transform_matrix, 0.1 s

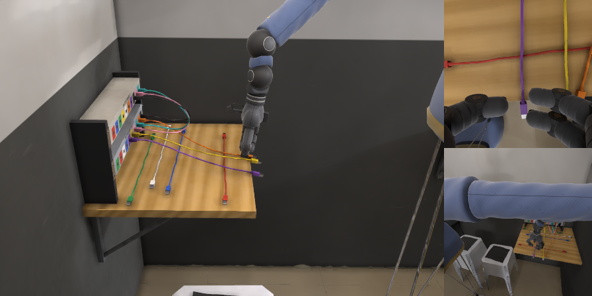R 515 -549 932, 14 7 -99, -16 -98 -9, 23, tips 0 -23 158, 15 22 160, -15 21 160. Base. Camera 594 594 1557, 0 -88 -47, -100 0 1
matrix: 0.978 -0.156 0.138 0.515 -0.167 -0.983 0.073 -0.549 0.124 -0.095 -0.988 0.932; gripper: 0.023; thumb: 0.000 -0.023 0.158; index: 0.015 0.022 0.160; middle: -0.015 0.021 0.160
base: 0.000 0.000 0.000

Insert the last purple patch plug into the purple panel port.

matrix: 0.989 -0.038 0.146 0.498 -0.054 -0.993 0.105 -0.547 0.141 -0.112 -0.984 0.900; gripper: 0.022
